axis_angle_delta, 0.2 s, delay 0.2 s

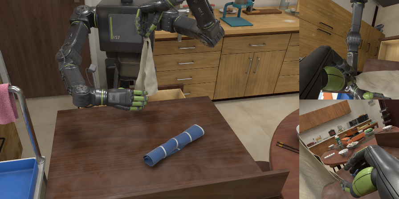R 536 124 952, -65 67 -37, 59 75 31, 22, tips 15 28 124, 21 65 125, 4 65 125, -12 66 122, -28 68 109. L 452 128 1165, 23 -28 -93, 49 86 -14, 0, tips 14 -38 125, 21 -51 126, 4 -47 126, -13 -47 122, -28 -49 110. Base. Camera 1407 209 1496, -84 -5 -54, -7 100 1

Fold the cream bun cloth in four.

right position: -0.9 0.6 -0.6; thumb: 0.0 0.0 0.0; index: 0.0 0.0 0.0; middle: 0.0 0.0 0.0; ring: 0.0 0.0 0.0; little: 0.0 0.0 0.0
left position: 0.0 0.0 0.0; thumb: 0.2 -1.5 -0.5; index: -0.1 0.8 -0.2; middle: 0.0 0.2 -0.1; ring: 0.0 0.0 0.0; little: 0.0 0.0 0.0
base: 0.0 0.0 0.0
